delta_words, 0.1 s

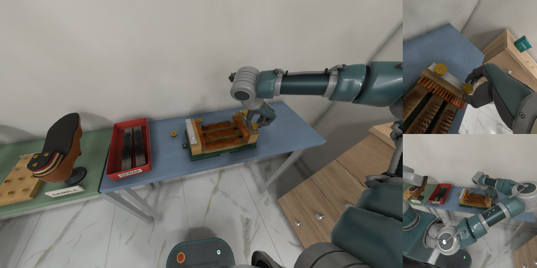R 215 382 390, -1 100 0, 96 1 28, 28, tips 16 25 124, 24 68 126, 6 68 126, -10 43 56, -22 42 51. Base. Camera 1299, 0 75 66, 100 0 0

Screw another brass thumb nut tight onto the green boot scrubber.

R near 1 ccw 29 open 6t499497500i500504500m500503500r500499502l500499501 B500500500
